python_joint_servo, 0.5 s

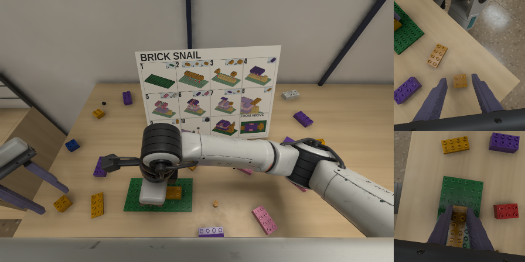R joints 51 2 -78 107 -128 94 5, 284 125 33, 0 26 -96, 100 -1 0, 30. L joints 95 94 -114 113 -73 81 -111, 260 383 52, -25 -35 -91, -81 58 0, 53. Torso joints 323. Base. Head 0 54. Camera 143 0 522, 58 0 -81, 0 -100 0
right.servo_j([0.885, 0.027, -1.353, 1.876, -2.229, 1.645, 0.089])
right.gripper.move(0.030)
left.servo_j([1.659, 1.639, -1.991, 1.965, -1.281, 1.407, -1.942])
left.gripper.move(0.053)
torso.move(0.323)
base.move(0.000, 0.000, 0.000)
head.move(0.000, 0.949)

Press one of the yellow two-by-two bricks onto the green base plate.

right.servo_j([0.871, 0.030, -1.374, 1.846, -2.245, 1.614, 0.073])
right.gripper.move(0.000)
left.servo_j([1.658, 1.636, -1.991, 1.959, -1.278, 1.407, -1.945])
